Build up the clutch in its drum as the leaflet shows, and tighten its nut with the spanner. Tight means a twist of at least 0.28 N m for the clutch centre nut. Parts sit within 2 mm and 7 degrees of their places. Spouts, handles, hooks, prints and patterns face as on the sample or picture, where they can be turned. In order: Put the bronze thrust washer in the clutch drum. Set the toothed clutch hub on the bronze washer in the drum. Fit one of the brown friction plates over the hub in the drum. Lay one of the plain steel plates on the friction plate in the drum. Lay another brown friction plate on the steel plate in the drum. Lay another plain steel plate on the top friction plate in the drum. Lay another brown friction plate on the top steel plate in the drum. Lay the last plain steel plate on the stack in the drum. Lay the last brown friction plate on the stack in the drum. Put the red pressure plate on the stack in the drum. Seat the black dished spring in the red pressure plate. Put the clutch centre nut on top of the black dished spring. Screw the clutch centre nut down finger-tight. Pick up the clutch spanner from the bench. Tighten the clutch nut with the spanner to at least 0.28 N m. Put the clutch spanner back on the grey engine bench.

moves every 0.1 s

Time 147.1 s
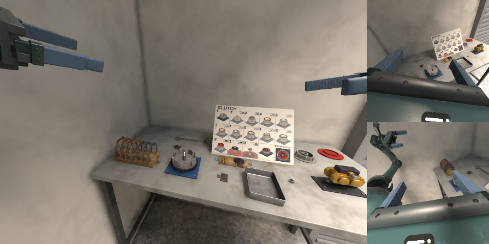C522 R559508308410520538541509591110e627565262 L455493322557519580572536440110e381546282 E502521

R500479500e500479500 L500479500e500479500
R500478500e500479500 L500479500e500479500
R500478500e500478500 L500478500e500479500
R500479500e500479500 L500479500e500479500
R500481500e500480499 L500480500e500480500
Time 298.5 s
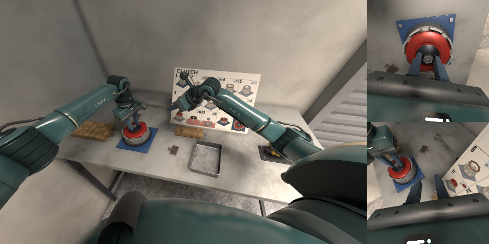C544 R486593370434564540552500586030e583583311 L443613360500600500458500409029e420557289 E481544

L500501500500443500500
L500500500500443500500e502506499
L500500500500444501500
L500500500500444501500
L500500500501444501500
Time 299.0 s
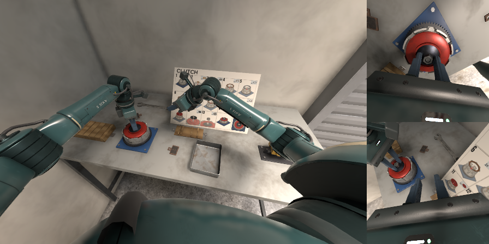C544 R486593370434564540552500586030e583583311 L443613360500600499554500416029e422559288 E481544

L500500500501443500500
L500500500501444500500
L499500500500444500500
L500500500500444500500
L500500500500444500500e504506499
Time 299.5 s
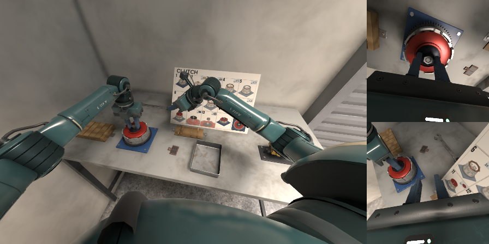C544 R486593370434564540552500586030e583583311 L443614360500600500600500501029e422561288 E481544

L500500500500444500500
L501500500500444500500
L500500500500443501500
L500500500500443501500
L499500500500444501500
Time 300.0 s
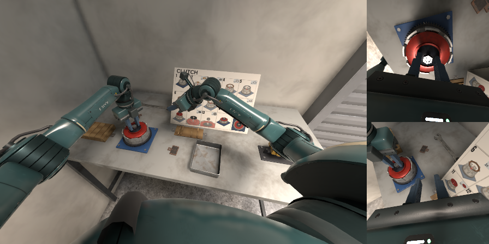C544 R486593370434564540552500586030e583583311 L443614360500600499553501585029e424563288 E481544

L500500500501444500500
L500500500501444500500
L500500500500444500500
L501500500500455500500e505505500
L501500500500476500500
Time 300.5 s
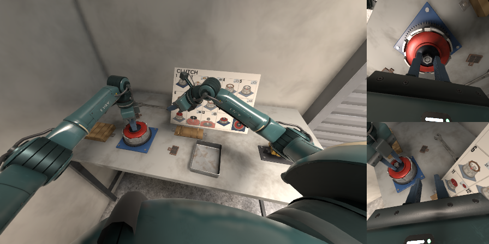C544 R486593370434564540552500586030e583583311 L443614360500600500461500592029e425565287 E481544

hold
hold
hold
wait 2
L500501500
hold
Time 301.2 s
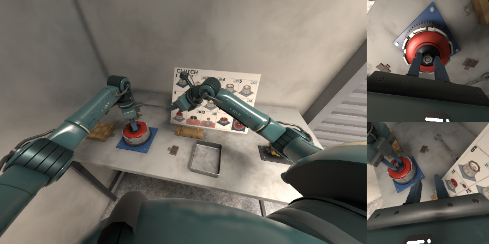C544 R486593370434564540552500586030e583583311 L443614360500600500456500590029e425566287 E481544

hold
hold
L500500500500500500497
hold
hold
L500500500500500500497
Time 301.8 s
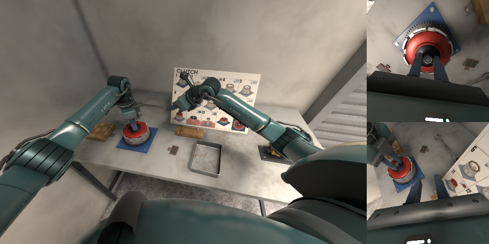C544 R486593370434564540552500586030e583583311 L443614360500600500456500590023e425566287 E481544

hold
L500500500500500500497
hold
L500500500500500500497
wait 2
L499500500500504500500
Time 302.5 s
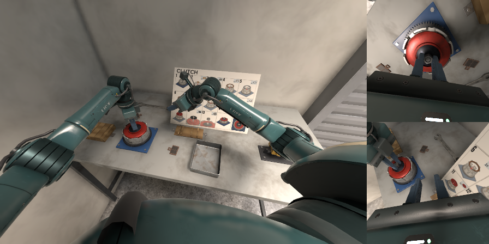C544 R486593370434564540552500586030e583583311 L443614360500600500456500590019e425566287 E481544

L499500500500522500500
L499500500500543500500
L499500500500554500500
L499500500500556500500
L499500500500556500500
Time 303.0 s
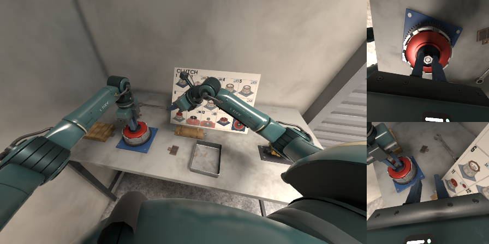C544 R486593370434564540552500586030e583583311 L443614360500600500525500597019e423564288 E481544

L499500500500556500500
L499500501500556500500
L499500501500557500500e500498501
R500500500 L499500501500556500500
L500500501500556500500
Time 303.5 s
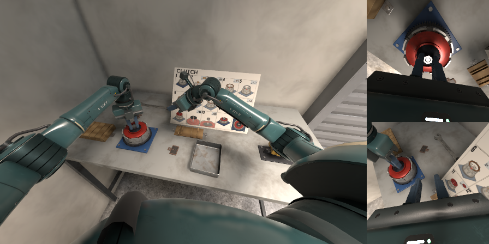C544 R486593370434564540552500586030e583583311 L443614360500600499595500531019e422562288 E481544

L500500501500556500500
L500500501500557500500
L500500501500557500500
L500500501500557500500
L500499501500556500500
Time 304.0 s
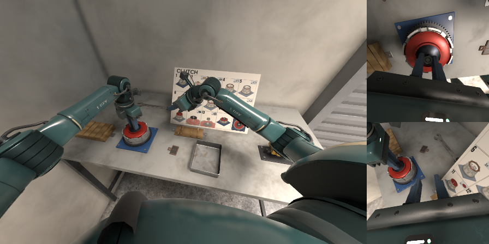C544 R486593370434564540552500586030e583583311 L443614360500600499576500436019e421560288 E481544

L500499501500556500500
L500499501500556499500
L500499500500556499500
L500499500500556500500
L500499500500557500500e500499501
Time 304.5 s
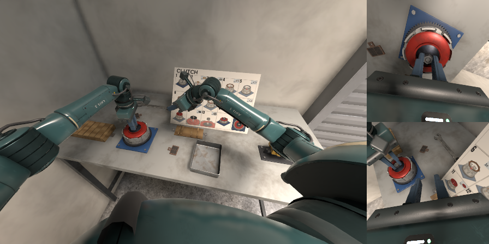C544 R486593370434564540552500586030e583583311 L443614360500600500487500401019e420558288 E481544

L500499500500557500500
L500499500500556500500
L500499500499556500500
L500499500499556500500
L500499500500557500500
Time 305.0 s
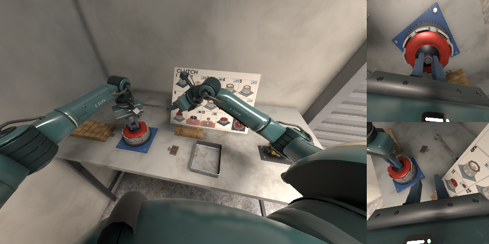C544 R486593370434564540552500586030e583583311 L443614360500600499409500458019e420556289 E481544

L500499500500553500500
L500499500500534500500
L500499500500514500500
hold
hold
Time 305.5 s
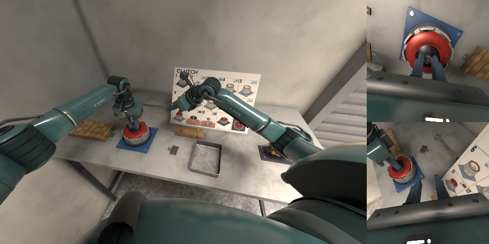C544 R486593370434564540552500586030e583583311 L443614360500600500400500508019e420556289 E481544

hold
hold
hold
L500498500
hold
hold
L499498500500500500510
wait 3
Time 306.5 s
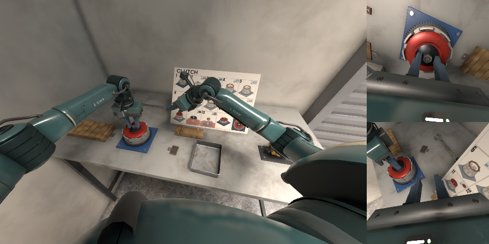C544 R486593370434564540552500586030e583583311 L443613360500600500400500508029e420555289 E481544

L501501500500488500500
L501501499500466500500
L500500499500450500500
L500500500500445500500e502506499
L500500501500444500500
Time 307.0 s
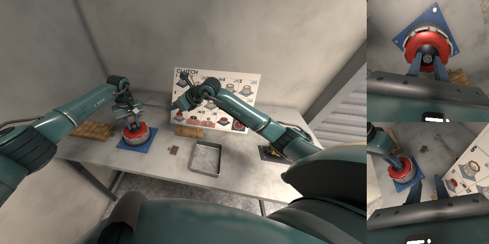C544 R486593370434564540552500586030e583583311 L443614360500600500419500441029e420557289 E481544

L500500500500444500500
L500500500500443501500
L500500500500443501500
L500500500501444500500
L499500500501443500500
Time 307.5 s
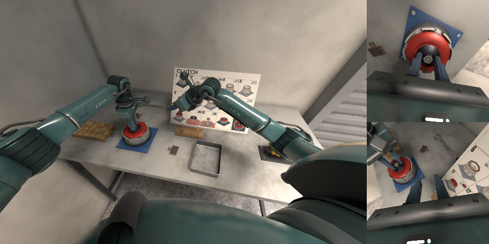C544 R486593370434564540552500586030e583583311 L443614360500600500507500400029e421558288 E481544

L500500500500443500500
L501500500500444500500
L500500500500444500500
L499500500500444500500e502507498
L500500500500444501500
